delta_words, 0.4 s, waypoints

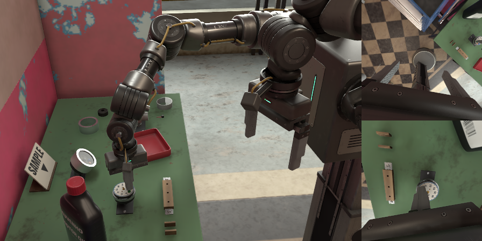R -162 780 866, 0 100 0, -92 0 -40, 0. L 167 444 600, 0 100 0, -53 0 85, 110. Base. Camera 862, -1 54 84, 100 1 0

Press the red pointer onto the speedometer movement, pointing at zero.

R right 7 up 4 away 46 ccw 19 open 20 L right 0 B500500500
